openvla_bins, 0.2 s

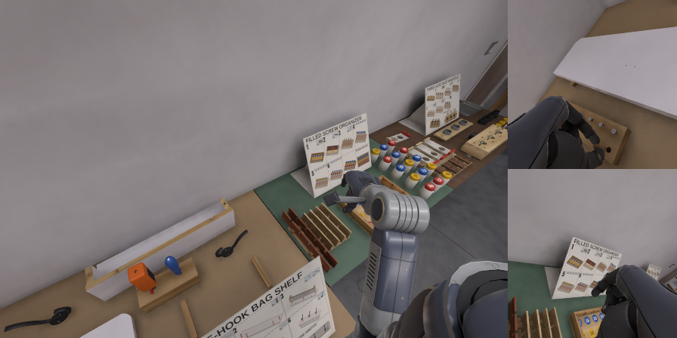R 258 77 610, 4 49 87, 14 -86 48, 42, tips 15 8 125, 15 86 126, 6 44 74, -10 40 66, -21 39 59. L -483 690 416, 0 71 71, 100 -2 2, 0, tips 15 -35 124, 16 -55 125, 6 -44 69, -10 -41 62, -21 -40 56. Base. Camera 1706, 0 -70 -71

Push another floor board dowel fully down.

128 128 128 128 128 128 110 128 128 128 128 128 128 128 128 128 128 128 128 128 128 128 129 110 120 129 130 131 0 128 128 128 128 128 128 128 128 128 128 128 128 128 128 128 128 128 128
